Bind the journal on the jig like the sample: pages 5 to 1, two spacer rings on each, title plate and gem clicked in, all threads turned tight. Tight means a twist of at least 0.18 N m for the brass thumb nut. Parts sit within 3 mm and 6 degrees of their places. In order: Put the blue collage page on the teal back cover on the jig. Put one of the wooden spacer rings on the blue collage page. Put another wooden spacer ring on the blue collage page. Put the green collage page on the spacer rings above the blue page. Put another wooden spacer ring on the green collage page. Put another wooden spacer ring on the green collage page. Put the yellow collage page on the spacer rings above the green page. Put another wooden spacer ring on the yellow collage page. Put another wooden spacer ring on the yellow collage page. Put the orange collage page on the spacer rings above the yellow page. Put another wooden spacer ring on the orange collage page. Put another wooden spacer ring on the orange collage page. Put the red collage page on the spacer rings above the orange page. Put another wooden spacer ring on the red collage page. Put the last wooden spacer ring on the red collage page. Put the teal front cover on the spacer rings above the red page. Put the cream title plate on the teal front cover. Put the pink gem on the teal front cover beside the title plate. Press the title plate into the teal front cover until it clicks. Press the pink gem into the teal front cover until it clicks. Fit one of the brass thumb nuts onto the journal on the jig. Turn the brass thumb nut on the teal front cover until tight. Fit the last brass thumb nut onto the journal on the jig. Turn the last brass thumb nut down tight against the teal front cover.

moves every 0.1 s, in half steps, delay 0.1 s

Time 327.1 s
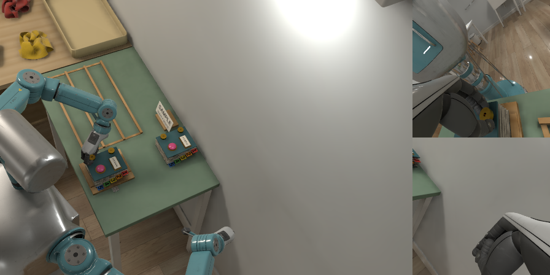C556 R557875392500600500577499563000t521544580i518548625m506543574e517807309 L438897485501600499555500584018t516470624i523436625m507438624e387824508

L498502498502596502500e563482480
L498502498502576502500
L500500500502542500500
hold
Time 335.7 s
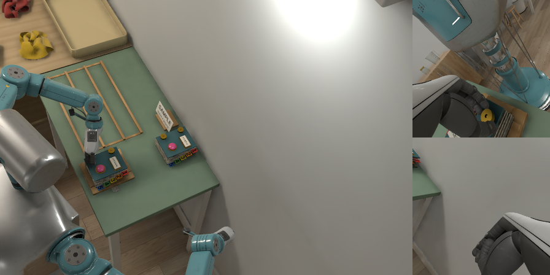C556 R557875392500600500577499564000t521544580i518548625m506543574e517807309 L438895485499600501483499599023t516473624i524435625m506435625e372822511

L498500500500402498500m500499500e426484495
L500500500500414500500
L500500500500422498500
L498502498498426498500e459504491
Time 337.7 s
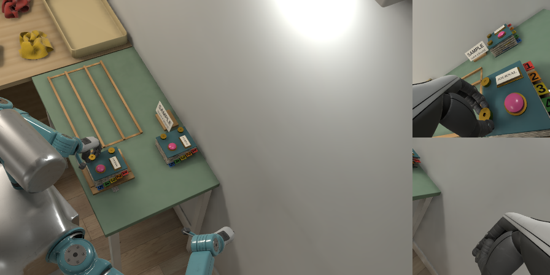C556 R557875392500600500577499564000t521544580i518548625m506543574e517807309 L438896485500600500441500419019t515470624i523436625m507436624e357849497

L500502500500592500500
L500502498500606500500
L500500498498606500500
L501500496498600500500e496428528
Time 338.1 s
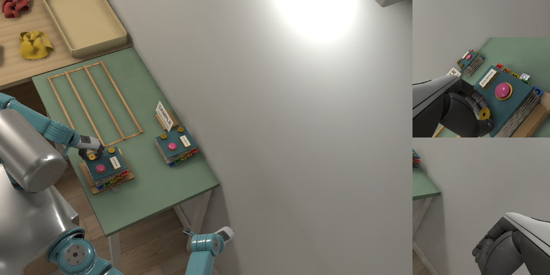C556 R557875392500600500577499564000t521544580i518548625m506543574e517807309 L437897485499600501404499473018t516469624i523436625m506437624e347837502

L502500496498590500500e520426533
L502500498498582500500e535438529
L502500498498576500500
L500502498500576500500t500487496i500506499
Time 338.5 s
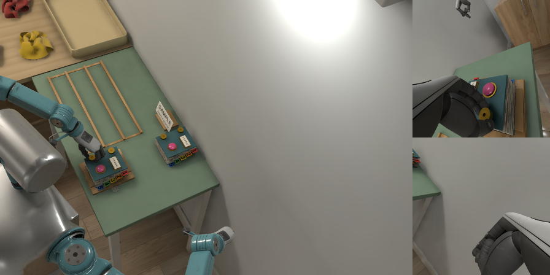C556 R557875392500600500577499563000t521544580i518548625m506543574e517807309 L437897485499600500406499535018t516469624i523436624m505437624e350823508

L500502498500580500500
L501500496498586500500e556508507
L501500496498596500500
L501500496500608500500
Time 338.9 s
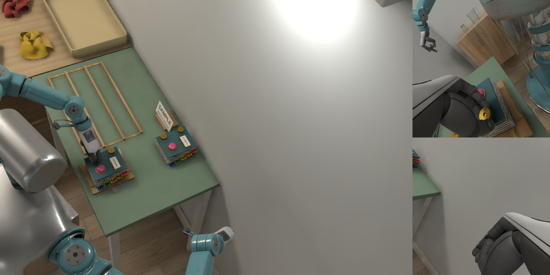C556 R557875392500600500577499563000t521544580i518548625m506543574e517807309 L438897485500600501441500581018t516469624i524436625m505437624e359822510

L499500494500614500500e599514498
L499500494500616502500
L499500496500616502500e604502487
L499500496500616502500
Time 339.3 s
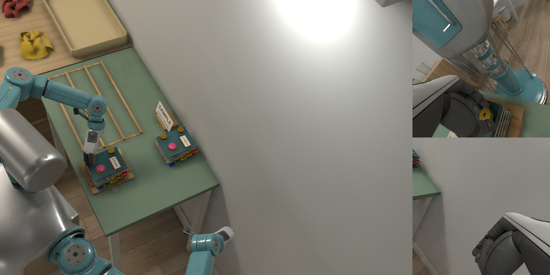C556 R557875392500600500577500563000t521544580i518548625m506543574e517807309 L438897485501600500518500598018t516470624i524436625m505438624e377824510

L499500496502616502500t499486496m501503499
L496502498502616500500e575490479
L496500498502606500500
L496500498502590502500
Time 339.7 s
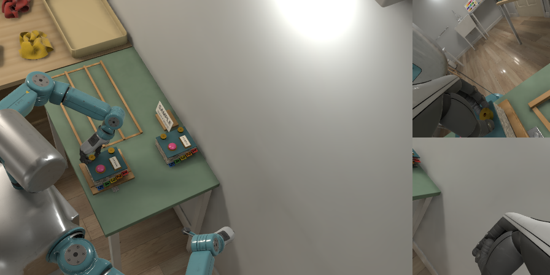C556 R557875392500600500577500563000t521544580i518548625m506543574e517807309 L438897485501600500584499554018t515470624i524437625m506437624e395823506

L496500498502558502500
hold
hold
L498502500t500488497i499505499
